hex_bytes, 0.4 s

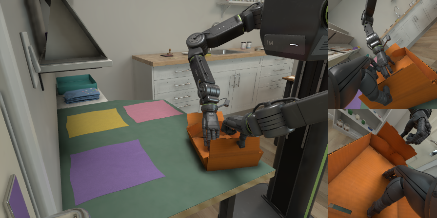R 187 421 706, -1 100 0, -3 0 -100, 81, tips 12 -11 103, 18 89 104, 3 90 105, -10 90 103, -23 86 87. L 217 334 583, -11 94 33, 30 35 -89, 27, tips 13 -12 90, 13 -66 91, 5 -36 62, -8 -34 55, -18 -33 50. Base. Camera 435, 0 37 93, 100 1 0

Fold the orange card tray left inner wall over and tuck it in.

80080080080080080000F8008008008008008008008008008008008008008008008077F9805800800800AD680C7F97FE800800800800800800800800800800800800800800800
